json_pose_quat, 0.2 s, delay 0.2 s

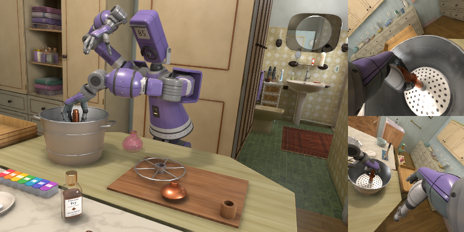R 345 -135 444, 0 0 -100, 97 -25 0, 96, tips 15 -12 123, 21 106 124, 4 106 125, -13 107 122. L 561 16 163, 2 -1 -100, -44 90 -2, 35, tips 22 -24 124, 20 -75 125, 3 -72 125, -12 -71 122. Base. Camera 1160 1014 505, -76 -60 -25, -63 77 9
{"right": {"position": [0.345, -0.135, 0.444], "rotation": [0.001, 0.791, 0.611, 0.001], "gripper": 0.096, "thumb": [0.015, -0.012, 0.123], "index": [0.021, 0.106, 0.124], "middle": [0.004, 0.106, 0.125], "ring": [-0.013, 0.107, 0.122]}, "left": {"position": [0.561, 0.016, 0.163], "rotation": [0.007, -0.227, 0.974, -0.008], "gripper": 0.035, "thumb": [0.022, -0.024, 0.124], "index": [0.020, -0.075, 0.125], "middle": [0.003, -0.072, 0.125], "ring": [-0.012, -0.071, 0.122]}, "base": [0.000, 0.000, 0.000]}

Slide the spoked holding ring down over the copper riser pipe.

{"right": {"position": [0.345, -0.136, 0.444]}, "left": {"position": [0.557, 0.027, 0.243], "rotation": [-0.002, -0.231, 0.973, 0.001], "gripper": 0.053, "thumb": [0.016, -0.010, 0.124], "index": [0.021, -0.083, 0.125], "middle": [0.004, -0.083, 0.125], "ring": [-0.012, -0.083, 0.122]}}
